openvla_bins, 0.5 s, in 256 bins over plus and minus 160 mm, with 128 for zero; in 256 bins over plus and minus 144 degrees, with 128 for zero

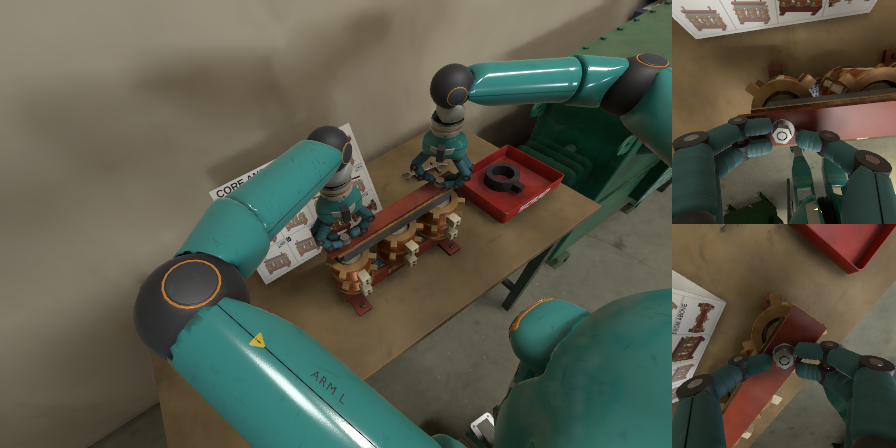R 241 -97 712, 17 61 78, 91 21 -36, 22, tips 0 -21 130, 12 19 131, -12 19 131. L 21 32 653, 14 63 76, 92 -36 13, 22, tips 0 20 129, 12 -20 131, -12 -19 131. Base. Camera 755, -16 -62 -77

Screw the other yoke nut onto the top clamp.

128 128 128 128 128 128 24 128 132 128 128 124 128 128 124 128 128 128 128 128 128 128 22 128 123 128 128 133 129 128 132 128 128 128 128
